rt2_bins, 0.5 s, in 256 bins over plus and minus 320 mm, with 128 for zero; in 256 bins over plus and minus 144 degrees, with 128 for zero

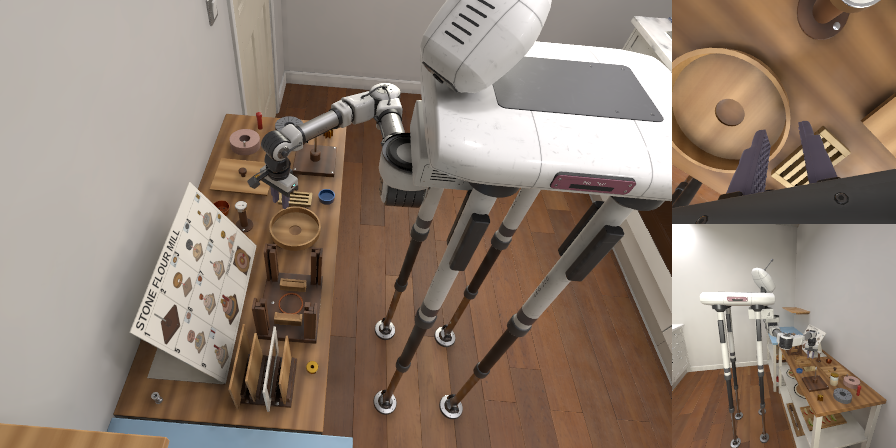R 575 -143 78, 0 0 -100, 83 -55 0, 30. Base. Camera 387 745 1073, 1 -63 -77, -100 -8 5

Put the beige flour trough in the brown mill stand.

0 128 127 127 128 128 127 185 128 128 128
